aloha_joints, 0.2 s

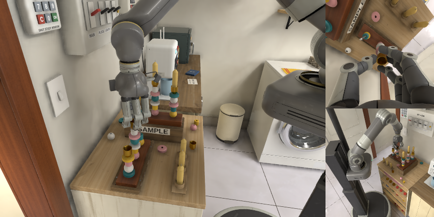R joints -21 45 34 98 -46 56 -109, 456 411 193, -1 0 -100, -96 29 1, 22, tips 0 -18 174, 30 5 173, 0 27 179, -30 4 173. Torso joints 892. Base. Camera -44 728 564, 65 -59 -48, -66 -75 2
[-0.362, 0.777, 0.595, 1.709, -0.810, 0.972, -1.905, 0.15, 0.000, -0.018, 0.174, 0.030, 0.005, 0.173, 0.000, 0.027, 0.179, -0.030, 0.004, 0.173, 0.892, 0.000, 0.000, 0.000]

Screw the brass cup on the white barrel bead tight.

[-0.373, 0.778, 0.583, 1.702, -0.809, 0.979, -1.875, 0.05, 0.000, 0.001, 0.165, 0.030, 0.005, 0.173, 0.000, 0.004, 0.172, -0.030, 0.004, 0.173, 0.892, 0.000, 0.000, 0.000]
